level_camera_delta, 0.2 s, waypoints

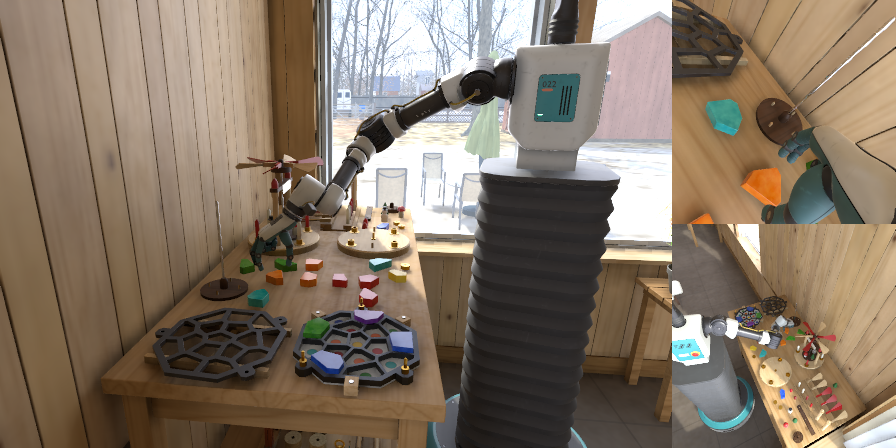R -171 436 1075, 0 100 0, -96 0 -27, 61, tips 15 8 125, 24 84 126, 6 85 125, -10 40 66, -21 39 59. Base. Camera 489, 0 29 96, 100 0 0

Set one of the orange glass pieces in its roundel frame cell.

R498501502500499500501t500500500i500500500m500500500r500500499l500500500 B500500500
